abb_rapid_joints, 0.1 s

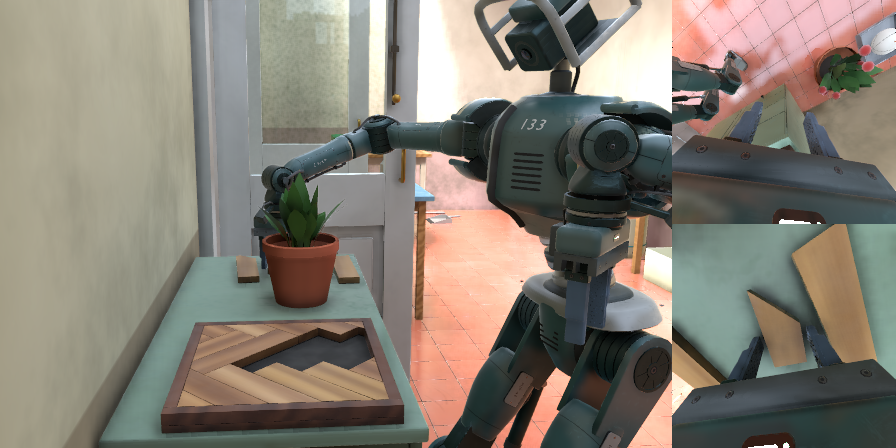R joints 91 68 -110 83 -87 71 -52, 464 -455 20, 0 1 -100, 92 -40 0, 61. L joints 127 102 -112 123 -88 106 146, 290 443 169, 0 0 -100, 84 55 0, 58. Torso joints 403. Base. Camera 774 1038 433, -29 -94 -20, -96 29 0
T_ROB_R: MoveAbsJ [90.8,68.1,-109.6,83.4,-87.1,71.2,-51.6], vmax, fine, tool0;
T_ROB_R: g_MoveTo 61.2;
T_ROB_L: MoveAbsJ [126.6,102.4,-111.6,123.2,-88.2,105.7,145.9], vmax, fine, tool0;
T_ROB_L: g_MoveTo 58.1;
Set_torso [403.5];
Set_base [0.0,0.0,0.0];

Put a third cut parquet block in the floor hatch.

T_ROB_R: MoveAbsJ [90.9,68.1,-109.5,83.5,-87.1,71.3,-51.6], vmax, fine, tool0;
T_ROB_R: g_MoveTo 21.3;
Set_base [0.0,-0.1,0.0];
